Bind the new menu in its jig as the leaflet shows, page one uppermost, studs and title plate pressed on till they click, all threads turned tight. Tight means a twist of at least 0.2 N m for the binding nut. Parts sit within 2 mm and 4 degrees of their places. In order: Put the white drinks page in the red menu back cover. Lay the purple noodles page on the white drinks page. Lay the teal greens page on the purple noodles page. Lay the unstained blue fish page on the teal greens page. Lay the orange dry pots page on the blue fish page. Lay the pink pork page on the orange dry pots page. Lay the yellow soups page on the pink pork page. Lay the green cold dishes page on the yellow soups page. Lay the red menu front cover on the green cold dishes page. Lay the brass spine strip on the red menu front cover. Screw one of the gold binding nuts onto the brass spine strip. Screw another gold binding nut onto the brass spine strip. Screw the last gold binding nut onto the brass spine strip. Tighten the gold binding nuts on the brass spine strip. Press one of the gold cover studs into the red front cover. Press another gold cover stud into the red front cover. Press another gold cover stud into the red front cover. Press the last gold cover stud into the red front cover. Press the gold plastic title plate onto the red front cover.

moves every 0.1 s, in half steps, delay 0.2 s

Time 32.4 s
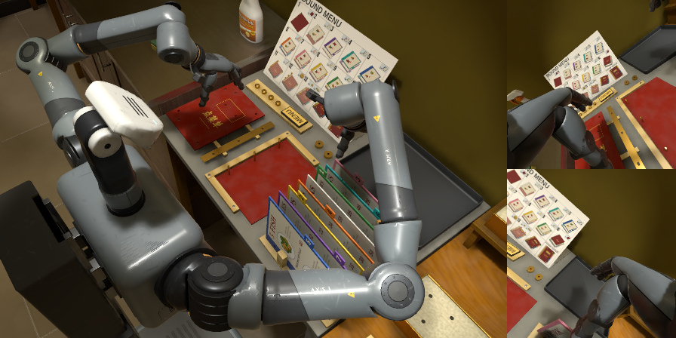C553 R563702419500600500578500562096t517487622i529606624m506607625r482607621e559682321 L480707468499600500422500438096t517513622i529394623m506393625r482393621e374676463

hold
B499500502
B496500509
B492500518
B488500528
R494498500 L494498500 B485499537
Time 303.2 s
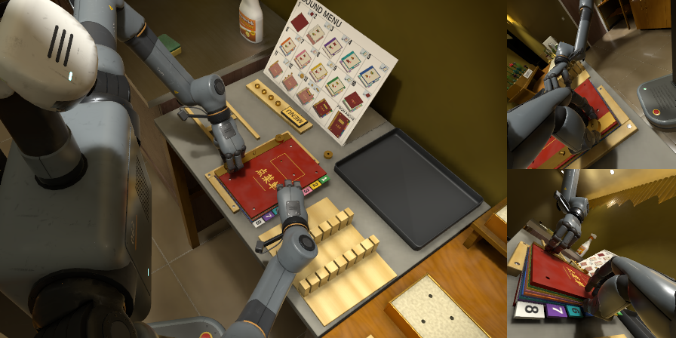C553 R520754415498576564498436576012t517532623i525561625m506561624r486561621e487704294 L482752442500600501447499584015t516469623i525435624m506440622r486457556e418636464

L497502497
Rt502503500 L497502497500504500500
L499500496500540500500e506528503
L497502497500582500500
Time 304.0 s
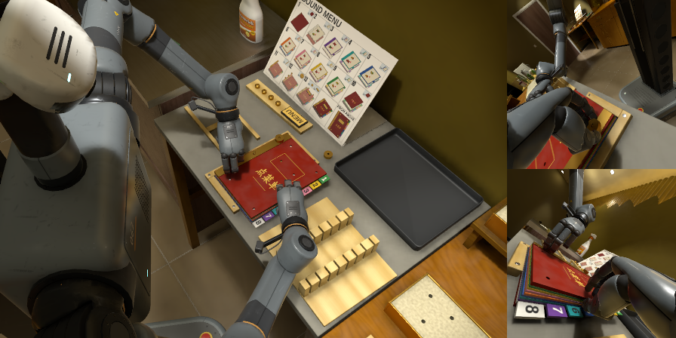C553 R520754415498576564498436576012t517533624i525561625m506561624r486561621e487704294 L482752443501600501484499599016t517469623i525434624m506440622r486457556e422642465

hold
hold
Rt500502500 L494502497500550503500t503465484i498521493
L494502497500590503500
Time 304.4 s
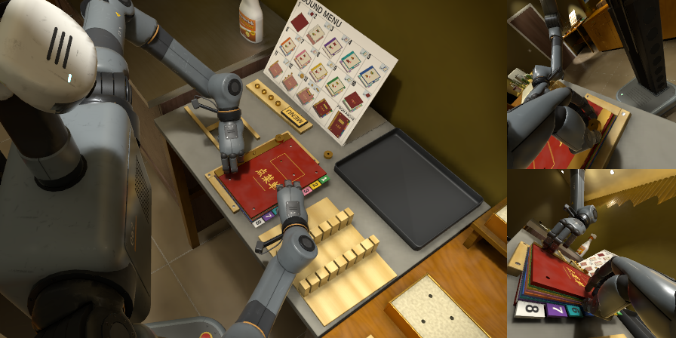C553 R520754415498576564498436576012t517533623i525561625m506561624r486561621e487704294 L482752443501600501486499599016t517469623i525434624m506440622r486457556e422643465

L492502500501570504500
Lt503469486i498524491m500502500
R494498503 L480502503t505478491i498520493m500498502
Lt507482493i498522493m500501501
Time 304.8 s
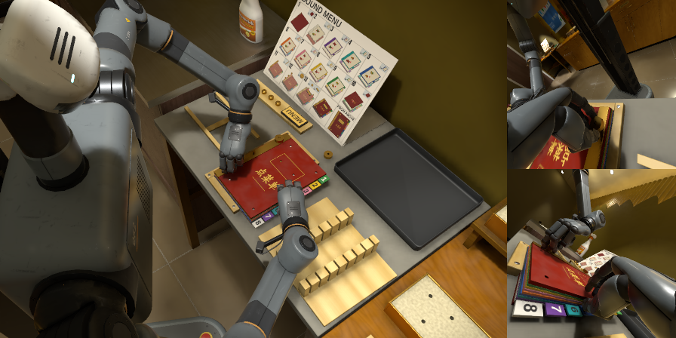C553 R521754415498576565498435576011t517533624i525561625m506561624r486561621e487704294 L484752442501600500526499596007t514464622i526431626m506451617r486457556e428649465

L477500509t508483493i499517495m500502500
Rt500500499 L479500510t507485495i499516496m500501501
Lt507486496i499514496m500499501
L477500509500504503500t507494498i499510497m500495502r500501503
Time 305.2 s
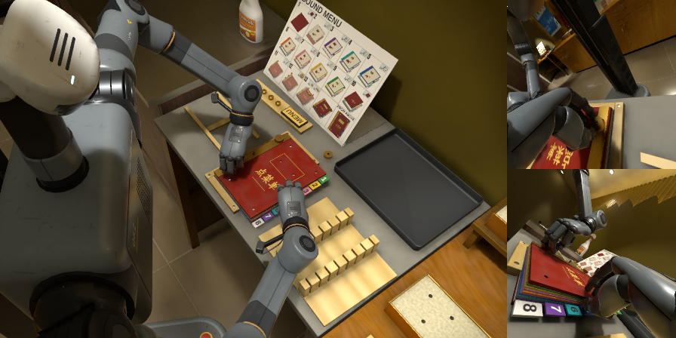C553 R520754415498576565498435576011t517534624i525561625m506561624r486561621e487704294 L484752441501600501528499596002t511460620i525435625m506449619r486457556e428650465

Lt505508502i500501499m500486504r500501505
Lt503517502i501494499m500482504r500503507
Rt501500500 L479500510t504518502i501493499m500485502r500502507
Rt501500501 L483486509t506514501m500492501r500501505
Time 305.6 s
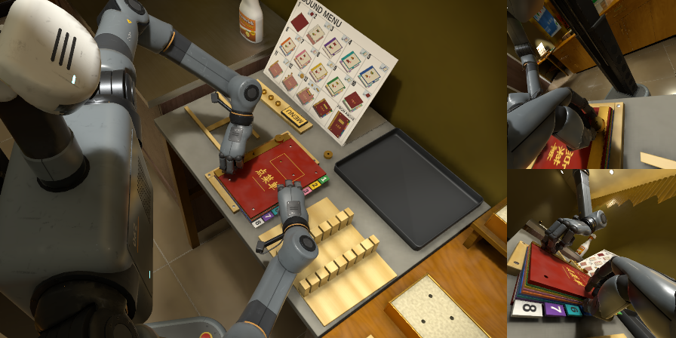C553 R520754415498576565498435576012t517533623i525561625m506561624r486561621e487704294 L484752441501600500529499596007t511462621i525434625m506443622r487458559e428650465

R497500500 L490476507501500501500t505510501i500501499r500500503
L497478503501484501500t502502501i500502500
R499502499t502502500 L501490499500464503500t500498500
L503498497499442501500
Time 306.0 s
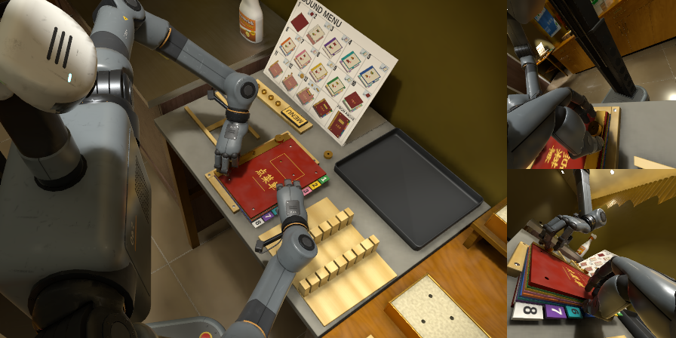C553 R520753416498576565497435576013t516531624i525561625m506561624r486561621e487704294 L481750443500600501529499596036t517480623i526426624m506428624r487460566e427646466

Rt502502500 L501500499499424499500t499498500
R499500501 L499500501500416497500
L499500501500416497500
R499500501 L500500500500420500500
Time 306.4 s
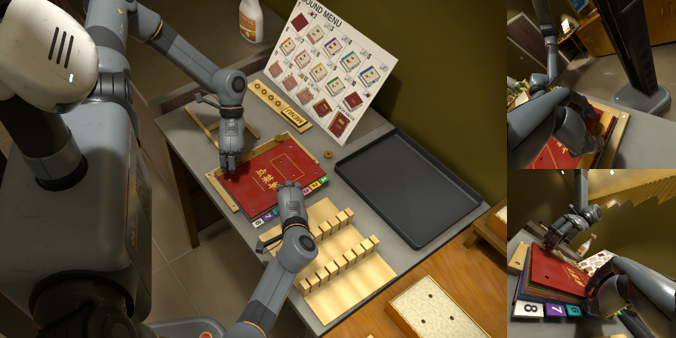C553 R520754415498576564497435576012t516533624i525561625m506561624r486561621e487704294 L482748442499600501488499599035t517479624i526428625m506428625r487460566e423639465

L500502500501426501500e457484489
R497500503 L500504500500424500500
Rt502500499 L497502503501418499500
L497500503501416499500
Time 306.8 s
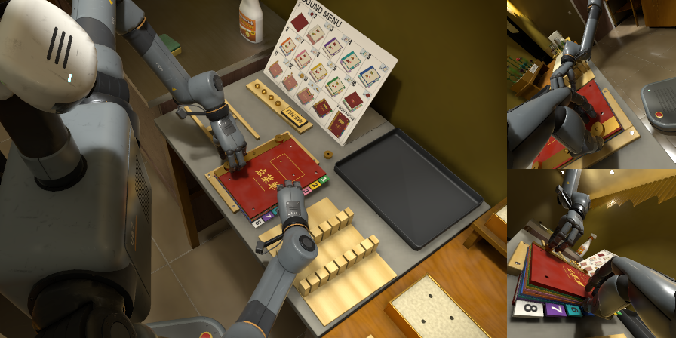C553 R520754415498576565498435576011t517533624i525561625m506561624r486561621e487704294 L482749442498600501435498576035t517479624i526428625m506428625r487460566e418630463

L499498501501414499500
L503498500501414499500e401574447
L501500499501414499500
L500500497501414499500
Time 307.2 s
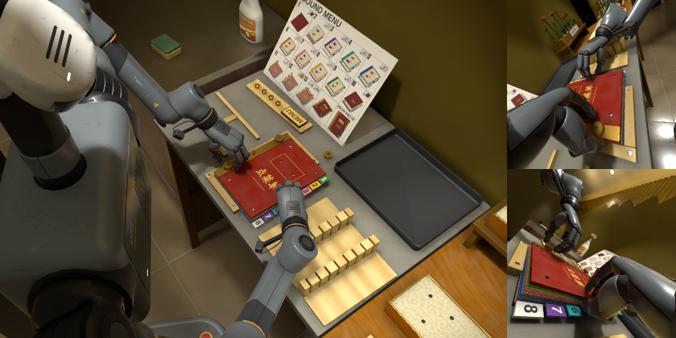C553 R520754415498576564498436576012t517532623i525561625m506561624r486561621e487704294 L482749442498600501403498523035t517479624i526428625m506428625r487460566e398638457

Rt501501500 L501498499501414499500
L503498497501426499500e471596432
L503500497500444500500
Rt502502500 L504500499501466501500
